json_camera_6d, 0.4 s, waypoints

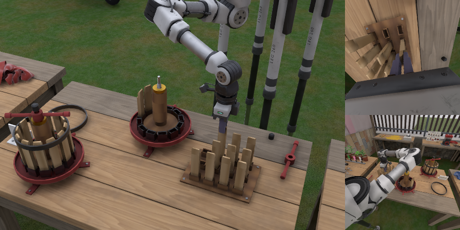R 175 45 1314, 0 79 62, 39 -57 72, 8. Base. Camera 1016, -1 -78 -62
{"arm": {"position": [0.175, 0.045, 1.314], "rotation": [-0.920, -0.239, 0.312, 0.393, -0.567, 0.724], "gripper": 0.008}, "base": [0.000, 0.000, 0.000]}

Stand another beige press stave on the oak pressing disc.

{"arm": {"position": [0.162, -0.019, 1.299], "rotation": [-0.920, -0.239, 0.311, 0.392, -0.567, 0.724], "gripper": 0.000}, "base": [0.000, 0.000, 0.000]}
